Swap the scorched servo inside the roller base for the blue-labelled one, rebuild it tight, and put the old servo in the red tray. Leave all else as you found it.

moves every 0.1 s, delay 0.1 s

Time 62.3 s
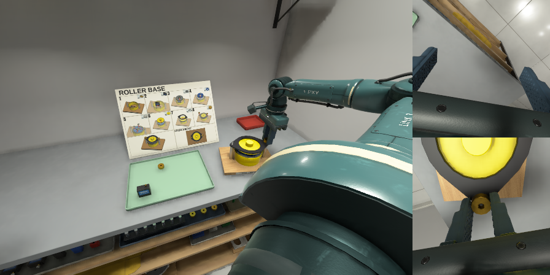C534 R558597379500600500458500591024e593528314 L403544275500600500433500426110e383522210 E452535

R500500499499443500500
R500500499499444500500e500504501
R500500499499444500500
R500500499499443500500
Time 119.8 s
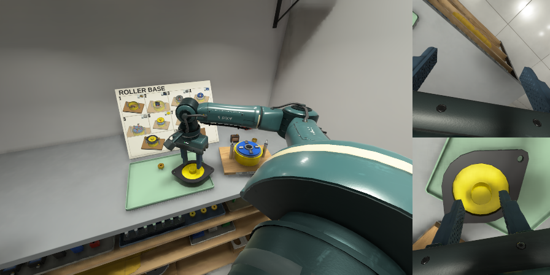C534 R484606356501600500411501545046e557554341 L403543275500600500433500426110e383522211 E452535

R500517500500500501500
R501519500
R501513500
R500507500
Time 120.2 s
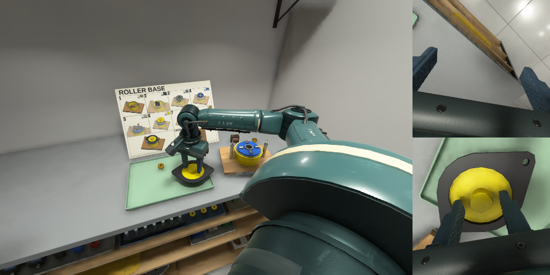C534 R484612356500600500411500545046e558555340 L403543275500600500433500426110e383522211 E452535

hold
hold
R500500500500500500460
R500500500500500500460
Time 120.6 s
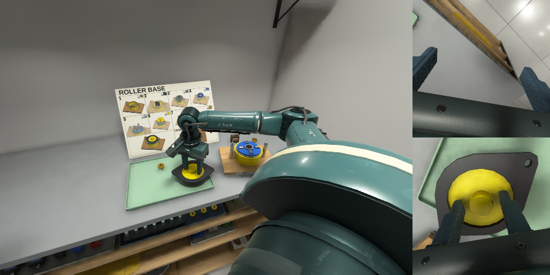C534 R484613356500600500411500545046e558556340 L403543275500600500433500426110e383522211 E452535

R500500500500500500460
R500500500500500500466
hold
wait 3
R500493500
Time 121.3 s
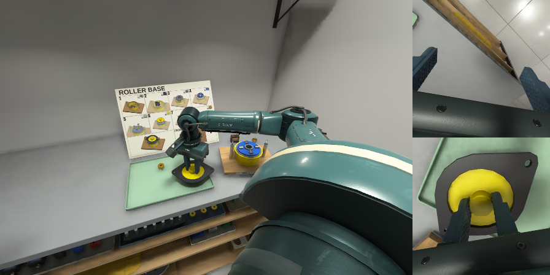C534 R484613356500600500411500545029e558556340 L403543275500600500433500426110e383522211 E452535

R501484500
R505474502
R510468504
R516470507
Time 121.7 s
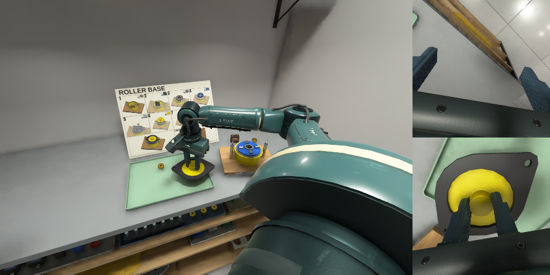C534 R486605356500600500411500545029e560553340 L403543275500600500433500426110e383522211 E452535

R519475508
R516483507
R511489505
R506496502
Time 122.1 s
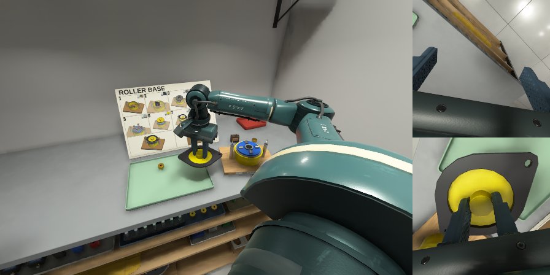C534 R492596359500600500411500545029e564549339 L403543275500600500433500426110e383522211 E452535

hold
R500500500
hold
R501499501
R506495503
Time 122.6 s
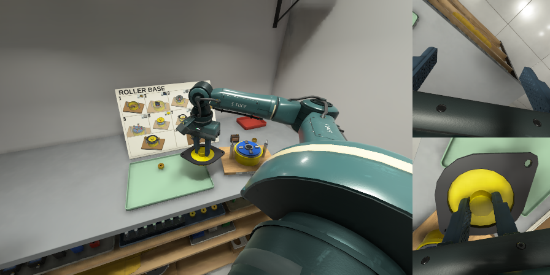C534 R494595360500600500411500545029e565549338 L403543275500600500433500426110e383522211 E452535

R514491505
R523487509
R531484512
R538482516
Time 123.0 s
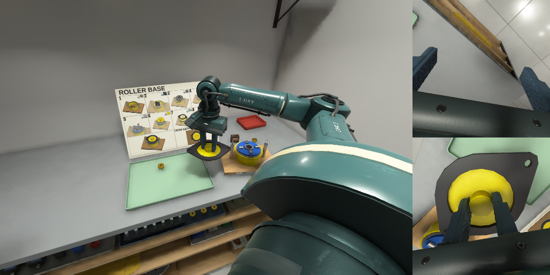C534 R503590363500600500411500545029e572545335 L403543275500600500433500426110e383522211 E452535

R544483518500501500500
R547486519
R549490520
R548496519
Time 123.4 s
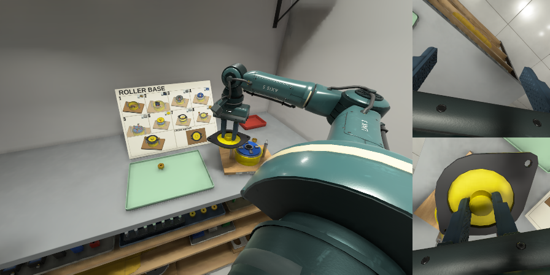C534 R520584370499600500411499545029e581540329 L403543275500600500433500426110e383522211 E452535

R546502518
R537510515
R527516511
R515517506
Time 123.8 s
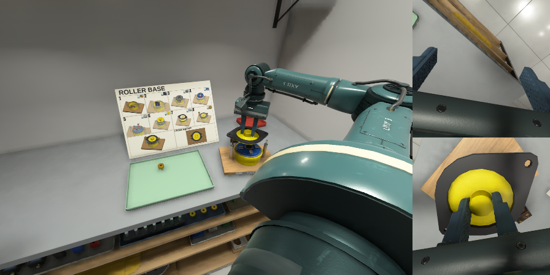C534 R539588378499600499411500545029e588534321 L403543275500600500433500426110e383522211 E452535

R507513503
R502508500
hold
hold
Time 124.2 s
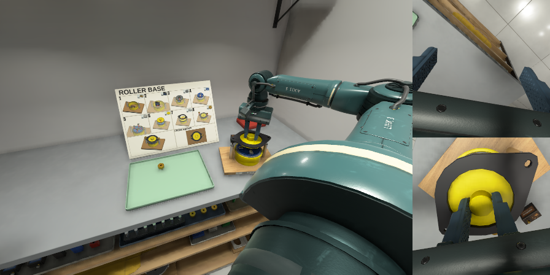C534 R541592378500600500411500545029e589533320 L403543275500600500433500426110e383522210 E452535

hold
hold
hold
R499499500
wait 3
R499503501
R499506501
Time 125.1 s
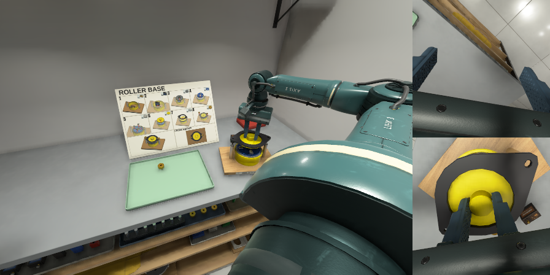C534 R541592378500600500411500546029e589534321 L403543275500600500433500426110e383522211 E452535

R499507501
R500505500
R501503500
R501502500
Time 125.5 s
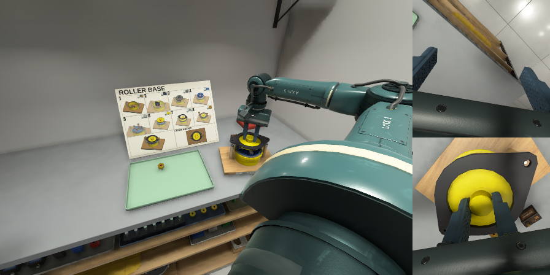C534 R540594379500600500411500545029e588534321 L403543275500600500433500426110e383522211 E452535

R501506499
R500510499
R500512500
R500509500
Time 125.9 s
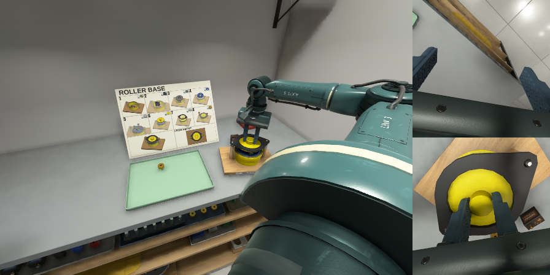C534 R540597378500600500411500546029e588534321 L403543275500600500433500426110e383522210 E452535

R500505500
hold
hold
R500502500500500500515
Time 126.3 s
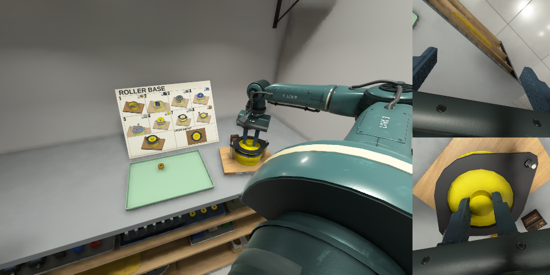C534 R541599378500600500411500546029e588534321 L403543275500600500433500426110e383522211 E452535

R500502500500500500510
hold
hold
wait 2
R500488500501500500504
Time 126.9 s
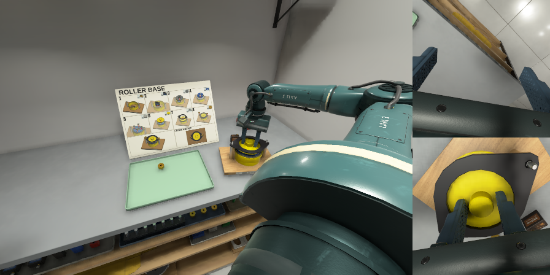C534 R541599378500600500411500546039e588534321 L403543275500600500433500426110e383522211 E452535

R497477500
R486476498500499500500
R473483496499498500500
R459491495500496499500
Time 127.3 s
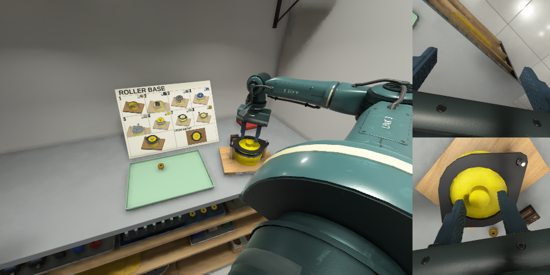C534 R538592378500600501411499545043e588534322 L403543275500600500433500426110e383522211 E452535

R449498494500493500500
R445503493500491500500
R446506493500489500500e467520525
R446508492500488500500e465518522
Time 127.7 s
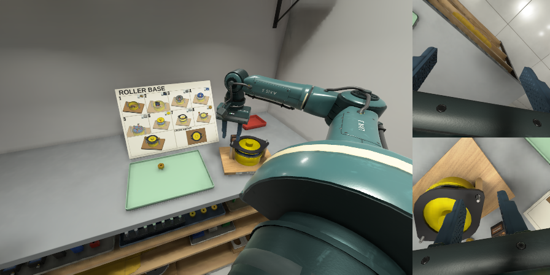C534 R515591375500600500406500535043e575544333 L403543275500600500433500426110e383522211 E452535

R446510493500487500500e461515521
R446512493500487500500
R446513493500487500500
R447514492500487501500
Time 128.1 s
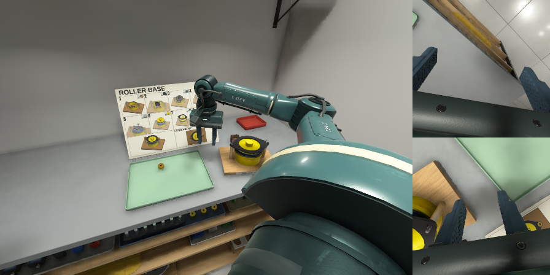C534 R495594373501600500402501519043e562549340 L403544275500600500433500426110e383522211 E452535

R447515493500487501500
R448516493500487500500
R449517493501488500500
R451520493501490501500
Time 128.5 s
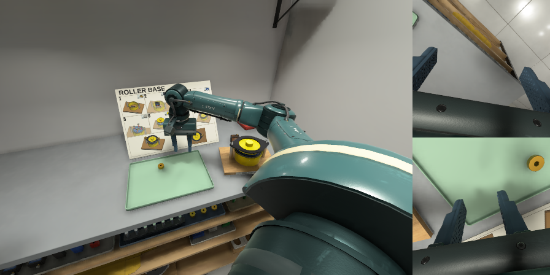C534 R469602369501600500400501497043e537556345 L403544275500600500433500426110e383522211 E452535

R455521494500492501500
R467520496500495500500
R480517498501497500500
R492511499
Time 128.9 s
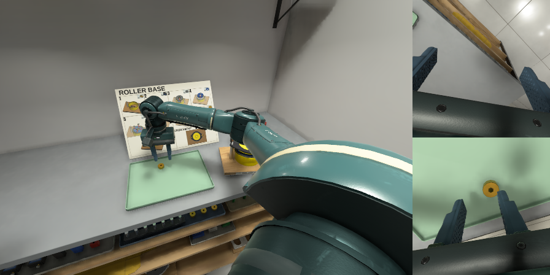C534 R452610367501600500401501487043e523560344 L403544275500600500433500426110e383522211 E452535

R498504500500500501500
R500500500
hold
hold
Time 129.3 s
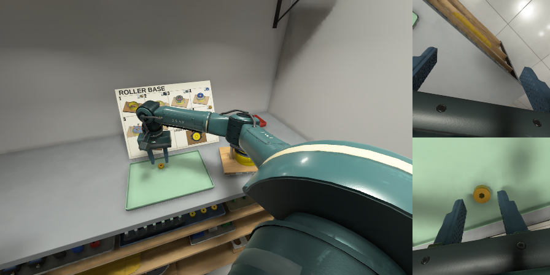C534 R451612367500600500401500486043e523561344 L403544275500600500433500426110e383522211 E452535

hold
hold
R501500500
hold
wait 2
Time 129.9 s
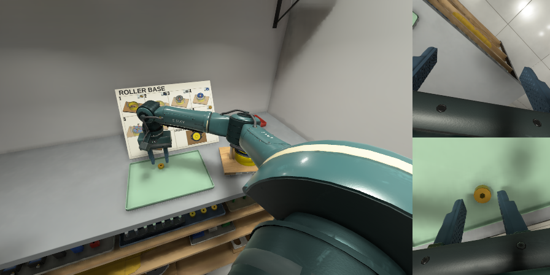C534 R451612367500600500401500486043e523561344 L403544275500600500433500426110e383522211 E452535

R499509500
R499518500
R499519500
R499513501
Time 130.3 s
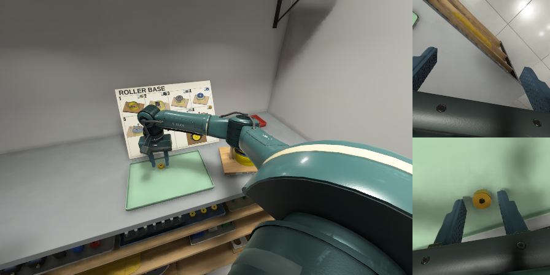C534 R451618367500600500401500486043e522563343 L403544275500600500433500426110e383522210 E452535

R500507500
hold
hold
R500500500500500500460
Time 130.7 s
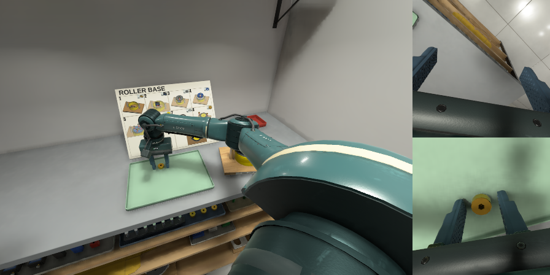C534 R451619367500600500401500486043e522563343 L403544275500600500433500426110e383522211 E452535

R500500500500500500460
R500500500500500500460
hold
hold
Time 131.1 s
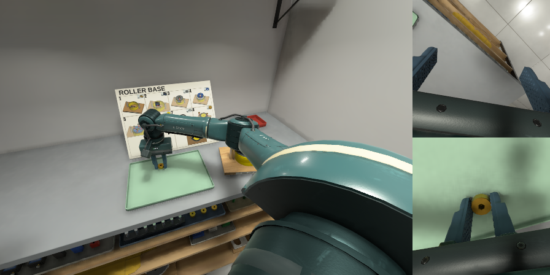C534 R451619367500600500401500486024e522563343 L403544275500600500433500426110e383522211 E452535

hold
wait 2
R501489500
R503478501
R513471503
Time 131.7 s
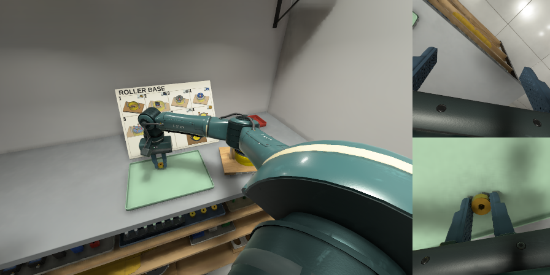C534 R452615367500600500401500486024e523562343 L403544275500600500433500426110e383522211 E452535

R525471504
R534474505
R537478505
R530484504
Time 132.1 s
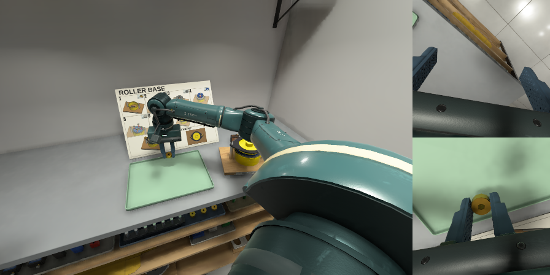C534 R464604369500600501401500486024e536557345 L403544275500600500433500426110e383522210 E452535

R521490503
R511496502
hold
hold
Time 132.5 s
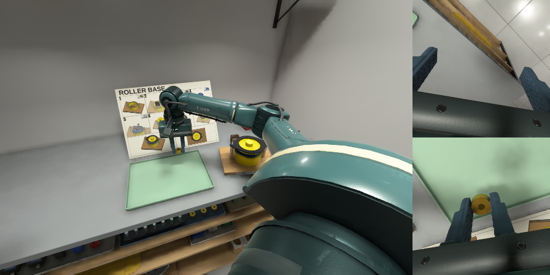C534 R470601370500600500401500486024e541555345 L403544275500600500433500426110e383522211 E452535

hold
R511496502500498500500
R524491503500495500500
R537487505500491500500
R545486507499487500500
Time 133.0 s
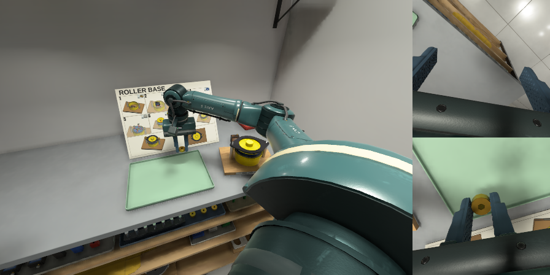C534 R477599371500600501402500481024e549553343 L403544275500600500433500426110e383522210 E452535

R550486508499484500500
R551487507500483500500
R551488507500482500500
R550490508499483499500
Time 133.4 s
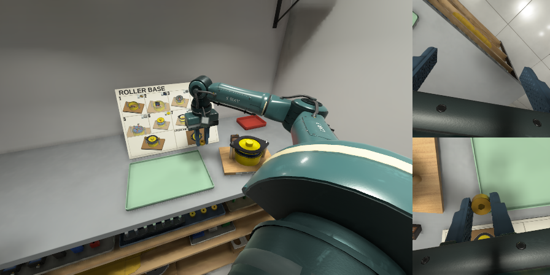C534 R496594373499600501408500461024e563548339 L403544275500600500433500426110e383522210 E452535

R550492508499485499500
R546495507500489500500
R535499505500493500500
R523503503500496499500
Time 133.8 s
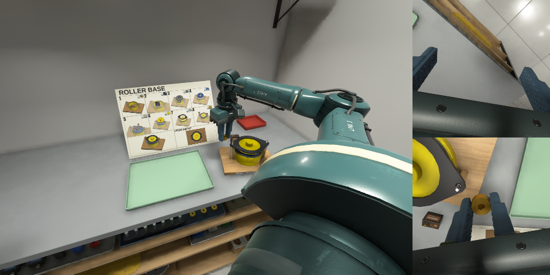C534 R519590377500600500419500441024e579541330 L403544275500600500433500426110e383522211 E452535

R511504502
hold
hold
hold
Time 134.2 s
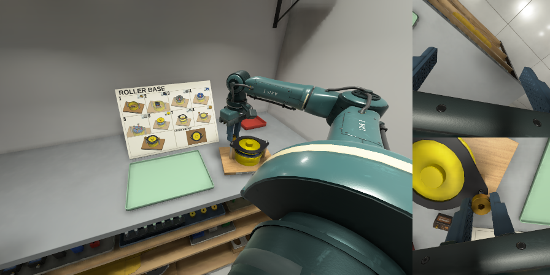C534 R523591377500600500420500439024e580540329 L403544275500600500433500426110e383522211 E452535

R500501500500496500500
R500502499500493501500
R500506499
R501510500
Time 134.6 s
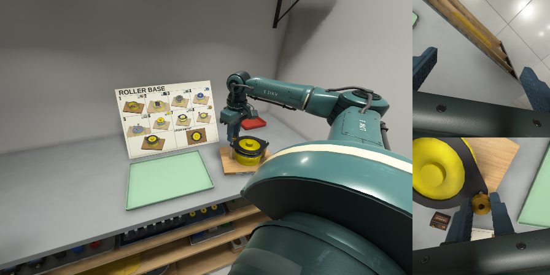C534 R523593377499600500424500435024e581540329 L403544275500600500433500426110e383522211 E452535

R501512500
R500510500
R500506500
hold
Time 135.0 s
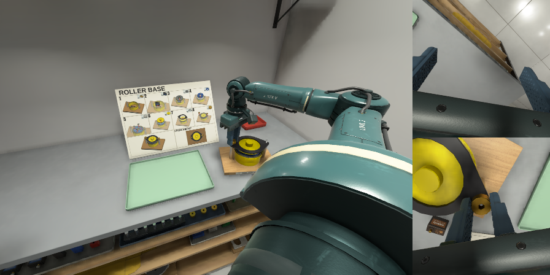C534 R523596377500600500424500435024e581540329 L403544275500600500433500426110e383522211 E452535

hold
R500503501500523500500
R500503501500546500500
R500503501500555499500
R500503501500557499500
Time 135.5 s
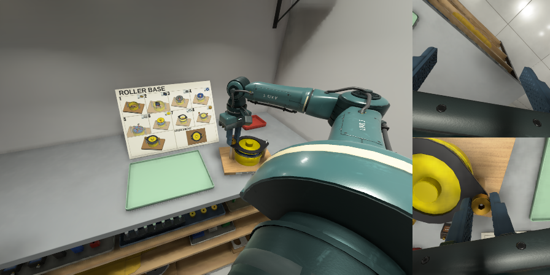C534 R523596377500600500404500472024e581540329 L403544275500600500433500426110e383522211 E452535

R500503501500557500500
R500502501500557500500
R500502501500557499500
R500502501500557499500
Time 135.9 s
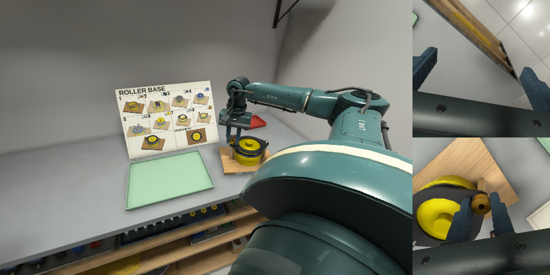C534 R523596377499600500414500552024e581540329 L403544275500600500433500426110e383522211 E452535

R501502501500558499500
R501502500500557499500
R501502500500557499500
R501502500500557499500
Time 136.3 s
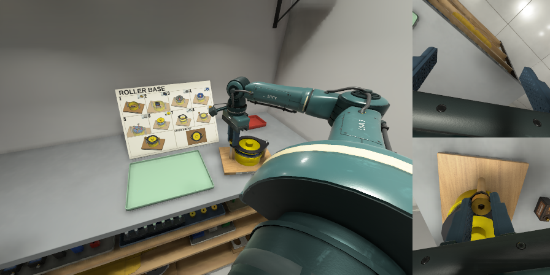C534 R523596377499600500481500598024e581540329 L403544275500600500433500426110e383522211 E452535

R501502500500558499500
R501502500500558499500
R501502500500557499500
R501502500500557499500
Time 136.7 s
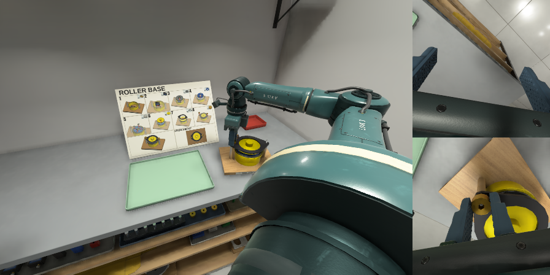C534 R523596377499600500551500586024e581540329 L403544275500600500433500426110e383522211 E452535

R501502500500557499500
R501501499500558499500
R501501499500558499500
R500501499500557499500
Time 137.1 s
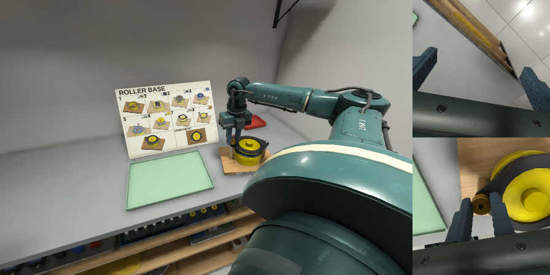C534 R523596377499600501600501508024e581540328 L403544275500600500433500426110e383522211 E452535

R500501499500556499500
R500501499499556500500
R500501499499556500500
R500501499500556500500
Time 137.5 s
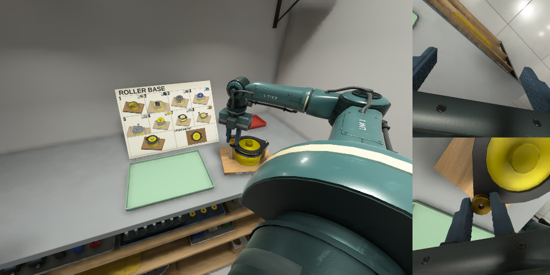C534 R523596377499600501573501432024e581540328 L403544275500600500433500426110e383522211 E452535

R500501499500557500500
R500501499499556500500
R500501499499556500500
R500501499500552500514
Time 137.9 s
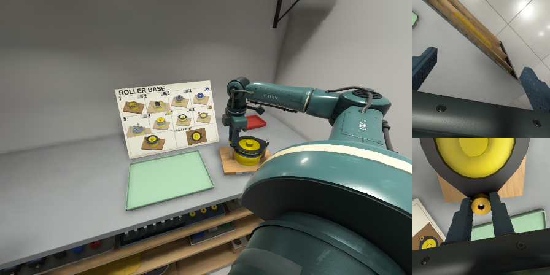C534 R523596377500600501498501400024e581540328 L403544275500600500433500426110e383522211 E452535

R500501499500533500508
R500501500499513500500
hold
hold
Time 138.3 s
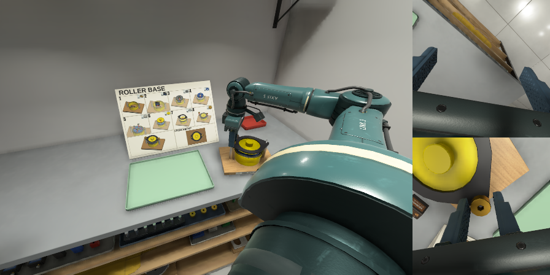C534 R523597377500600500459500409032e581540329 L403544275500600500433500426110e383522211 E452535

R500499500
hold
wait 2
R500500500500477500500
R500500500500453500500
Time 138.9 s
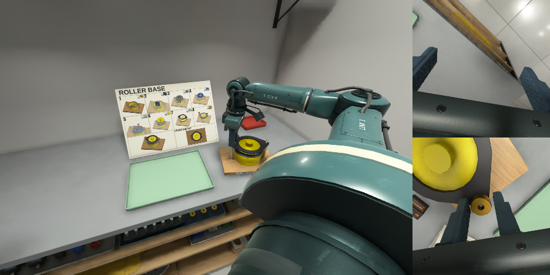C534 R523596377500600500459500409032e581540328 L403544275500600500433500426110e383522211 E452535

R500500500500444500500
R500500500500444500500
R500500500500444500500
R500500500500444500500
